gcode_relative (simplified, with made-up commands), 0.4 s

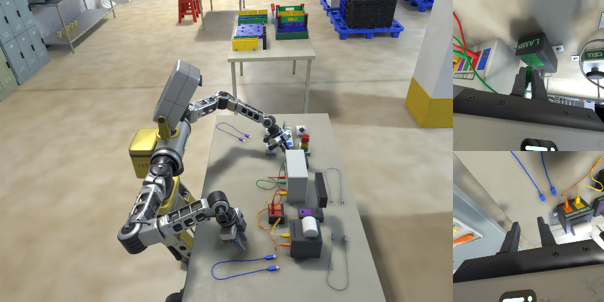R 374 -442 238, 33 0 -94, 16 99 5, 34. L 595 263 79, 54 -46 -71, 65 76 -1, 13. Base. Camera 442 -1187 1208, -10 79 -60, 99 8 -7

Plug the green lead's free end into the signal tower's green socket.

T2 G91 G1 X0.4 Y0.0 Z-8.9 A0.0 B0.0 C0.0 S0.1
